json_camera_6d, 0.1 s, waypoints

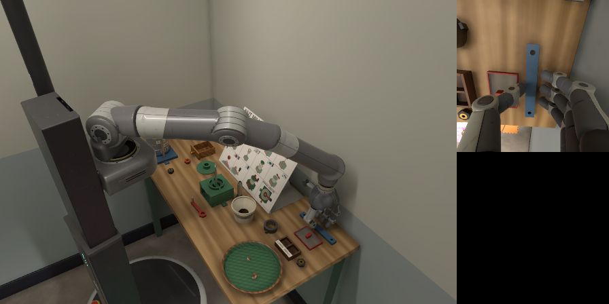R 351 271 1337, 1 80 60, 84 -33 43, 26, tips 0 -26 176, 30 23 178, 0 24 178, -30 23 178. Camera 1863, -1 -80 -60
{"arm": {"position": [0.351, 0.271, 1.337], "rotation": [-0.541, -0.503, 0.674, 0.841, -0.334, 0.426], "gripper": 0.026, "thumb": [0.000, -0.026, 0.176], "index": [0.030, 0.023, 0.178], "middle": [0.000, 0.024, 0.178], "ring": [-0.030, 0.023, 0.178]}}

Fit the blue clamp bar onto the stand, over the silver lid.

{"arm": {"position": [0.351, 0.278, 1.342], "rotation": [-0.533, -0.504, 0.679, 0.846, -0.333, 0.417], "gripper": 0.025, "thumb": [0.000, -0.025, 0.176], "index": [0.030, 0.022, 0.178], "middle": [0.000, 0.023, 0.178], "ring": [-0.030, 0.023, 0.178]}}
